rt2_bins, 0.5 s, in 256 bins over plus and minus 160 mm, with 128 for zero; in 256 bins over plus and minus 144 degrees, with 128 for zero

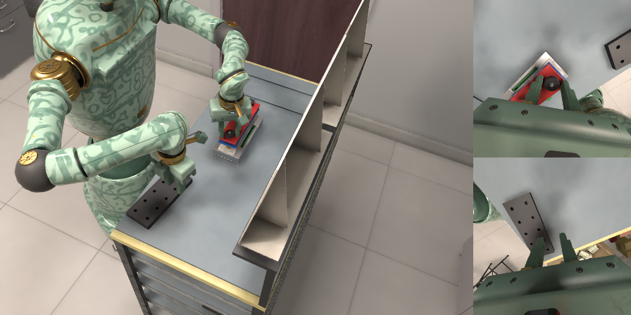R 484 -309 128, 0 0 -100, 97 -26 0, 30. L 525 -66 115, 0 0 -100, -83 -55 0, 36. Base. Camera 845 -808 984, -23 59 -77, 91 41 4

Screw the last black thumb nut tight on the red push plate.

0 128 128 128 128 128 128 185 129 128 129 128 128 184 171 128 128 128
